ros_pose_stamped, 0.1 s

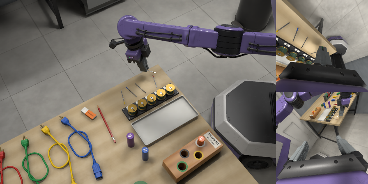R 415 -82 209, 6 87 -50, 95 -20 -23, 94. L 632 210 45, -25 7 -97, -27 -96 0, 2. Camera 533 997 1061, 9 -55 -83, -99 -12 -3
right_pose: {position: {x: 0.4151, y: -0.0823, z: 0.2089}, orientation: {x: -0.706, y: -0.500, z: -0.320, w: 0.387}}
right_gripper: {position: 0.0940}
left_pose: {position: {x: 0.6323, y: 0.2095, z: 0.0446}, orientation: {x: -0.982, y: 0.135, z: 0.131, w: 0.019}}
left_gripper: {position: 0.0020}

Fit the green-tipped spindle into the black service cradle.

right_pose: {position: {x: 0.4150, y: -0.0823, z: 0.2088}, orientation: {x: -0.706, y: -0.500, z: -0.320, w: 0.387}}
left_pose: {position: {x: 0.6324, y: 0.2105, z: 0.0455}, orientation: {x: -0.983, y: 0.136, z: 0.122, w: 0.019}}
left_gripper: {position: 0.0000}
